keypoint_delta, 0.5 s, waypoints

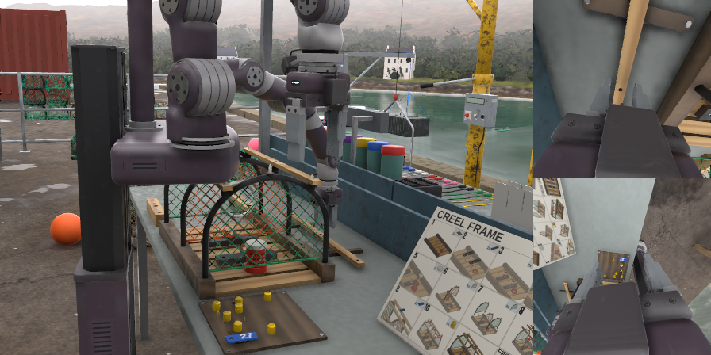R 81 139 846, 0 100 1, -77 0 -63, 74. L 205 526 1711, 0 100 0, -94 0 -34, 40. Base. Camera 591, 0 21 98, 100 -2 0

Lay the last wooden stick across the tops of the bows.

R500500500 L500537498500499502500499502 B500500500
